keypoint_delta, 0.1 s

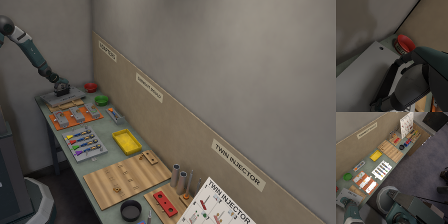R -608 1012 1593, -8 99 7, 69 1 72, 56, tips 18 0 125, 20 98 125, 6 44 63. Base. Camera 1069, 7 57 82, 99 -12 0

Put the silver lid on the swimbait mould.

R497486503512501512491500491t500556490i500440488m500500500 B500500500
